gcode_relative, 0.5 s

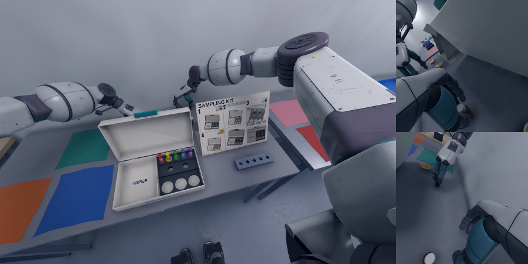R 824 -98 101, -5 -9 -99, 48 87 -10, 54, tips 21 21 153, 30 95 154, 6 96 155. L 752 197 64, 0 0 -100, 26 97 0, 30, tips 22 -32 153, 30 -83 154, 6 -82 154. Base. Head -14 50. Camera 130 -19 673, 62 -15 -77, -24 -97 0

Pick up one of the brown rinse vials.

T1 G91 G1 X-22.7 Y-8.0 Z1.4 A0.5 B-0.2 C17.8 S54.1
T2 G91 G1 X0.0 Y0.0 Z0.0 A0.0 B0.0 C0.0 S16.7
T2 M100 (thumb) -0.3 -5.3 0.1
T2 M100 (index) 0.0 6.0 0.0
T2 M100 (middle) 0.0 6.0 0.0
